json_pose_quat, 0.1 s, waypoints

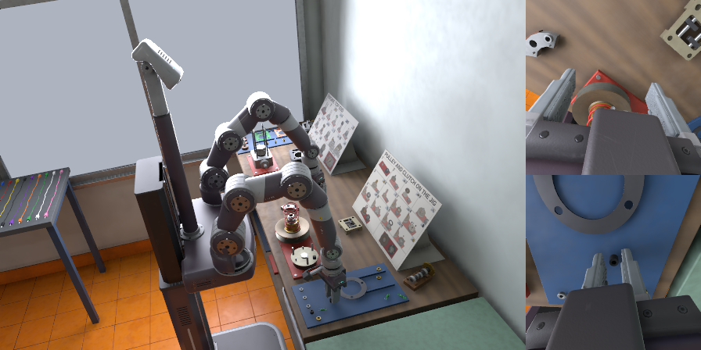R 366 -252 33, -1 0 -100, 28 -96 0, 23. L 445 187 140, 1 0 -100, 50 -87 1, 94. Base. Camera 43 -1240 1188, 12 84 -53, 97 -21 -11
{"right": {"position": [0.366, -0.252, 0.033], "rotation": [0.000, -0.990, -0.140, 0.003], "gripper": 0.023}, "left": {"position": [0.445, 0.187, 0.140], "rotation": [0.002, 0.967, 0.256, 0.004], "gripper": 0.094}, "base": [0.000, 0.000, 0.000]}

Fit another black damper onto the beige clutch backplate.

{"right": {"position": [0.366, -0.252, 0.023], "rotation": [-0.002, -0.991, -0.135, 0.001]}, "left": {"position": [0.445, 0.188, 0.140], "rotation": [0.000, 0.967, 0.256, 0.004]}, "base": [0.000, -0.001, 0.000]}
